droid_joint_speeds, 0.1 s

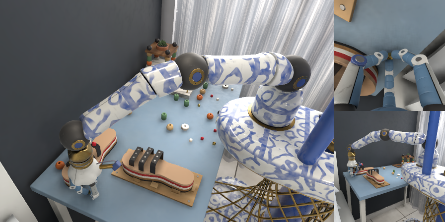R joints -41 76 15 43 -17 62 -43, 502 461 800, 1 0 -100, -9 100 0, 9, tips 0 -12 146, 12 6 146, -11 6 146. Torso joints 564. Base. Camera 145 742 1490, 29 -70 -65, -90 -43 6

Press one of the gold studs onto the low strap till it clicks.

[0.17, -0.74, -0.01, 1.16, 0.01, -0.39, 0.14, 1.00, 0.000, 0.000, 0.000, 0.000, 0.000, 0.000, 0.000, 0.000, 0.000, 0.000, 0.000, 0.000, 0.00]
